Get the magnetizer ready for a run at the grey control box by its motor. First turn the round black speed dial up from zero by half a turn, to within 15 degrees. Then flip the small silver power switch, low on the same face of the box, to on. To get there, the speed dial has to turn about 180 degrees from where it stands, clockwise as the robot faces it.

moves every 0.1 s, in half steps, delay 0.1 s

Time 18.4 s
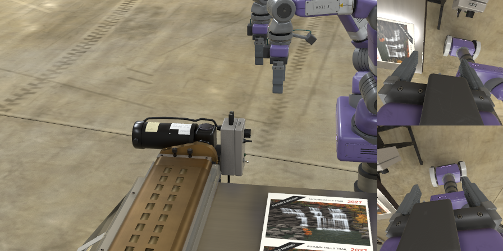C525 R556675763500600500519500598094e624619795 L561666675500600500519500598094e634615688

hold
R500496500 L500496500
R500484500e500484500 L500486500e500484500
R500470500e500468500 L500470500e500468500
R500456500e500458500 L500456500e500458500
R500448500e500458500 L500448500e498458500
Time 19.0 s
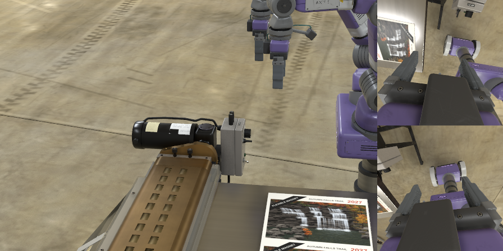C525 R556669763500600500519500598094e624614795 L561660675500600500519500598094e634609688

R500448500e500458500 L500448500e498458500
R500456500e500458500 L500456500e500458500
R500462500e500458500 L500460500e500458500
R500460500e500458500 L500458500e500458500
R500460500e500458500 L500460500e500458500
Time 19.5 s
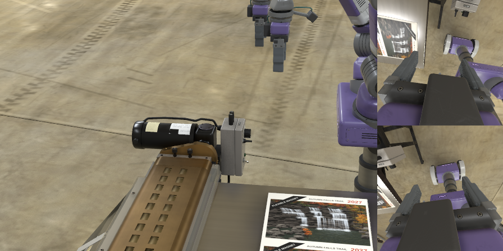C525 R556658763500600500519500598094e624605795 L561649675500600500519500598094e634600688

R500460500e500458500 L500460500e500458500
R500460500e500458500 L500460500e500458500
R500460500e500458500 L500460500e500458500
R500466500e500458500 L500466500e500458500
R500478500e500466500 L500478500e502466500
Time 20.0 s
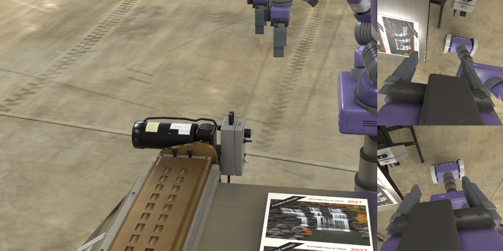C525 R556646763500600500519500598094e624592795 L561637675500600500519500598094e634587688

hold
hold
hold
hold
hold
L498516502500496502460
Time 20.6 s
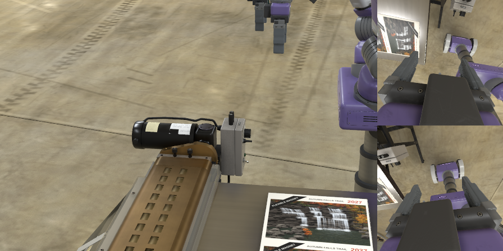C525 R556645763500600500519500598094e624590795 L561636675500600500519500598094e634585688

L496534501498490502460
L496552501497484504460
L495562503499480506500
L495572505499478508460
L493580505499476508500
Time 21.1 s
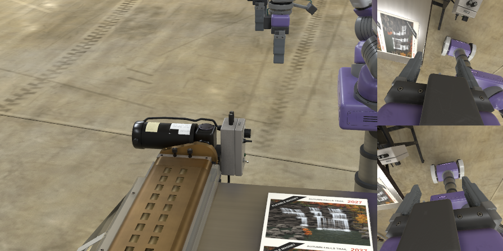C525 R556645763500600500519500598094e624590795 L560648675497600498506502600063e636585688

L491588507501472510500
L491594507502470512500
L493596507504470513500
L495596509508470513500
L495596509510468516500
